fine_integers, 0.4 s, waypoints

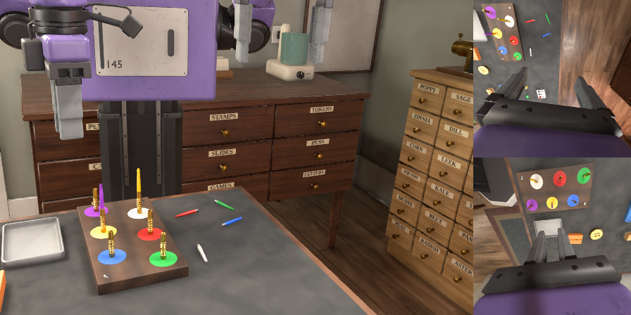R 540 -113 986, 0 0 -100, 96 28 0, 24. L 563 168 1091, 0 0 -100, 0 100 0, 94. Camera 1166 -35 1179, -91 23 -36, 22 97 5
54022,-11350,98642,-18847,-25112,61,2395,56257,16767,109116,-9,-31415,-13,9400

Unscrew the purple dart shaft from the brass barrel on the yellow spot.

53530,-7743,92240,-22950,-21413,15,2395,56234,16825,109121,-7,-31416,-1,9400
